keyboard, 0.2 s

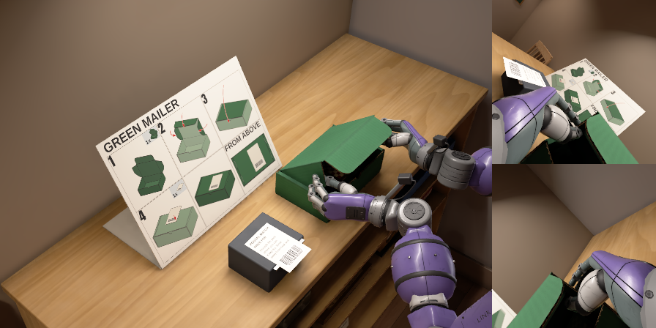R 300 928 1120, -96 17 23, 23 0 97, 20, tips 15 30 124, 21 66 125, 4 65 125, -12 63 121. L 165 926 956, -42 17 89, 91 -1 42, 1, tips 16 -39 125, 22 -55 126, 4 -55 125, -13 -51 121. Base. Camera 1035, 0 68 74, 100 0 0

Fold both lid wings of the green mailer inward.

R> d8 s7 q2 l1 z9 thumb 0 -7 0 index 0 7 0 middle 1 7 0 ring 0 7 0 L> x1 middle 1 -1 1 ring 1 1 0
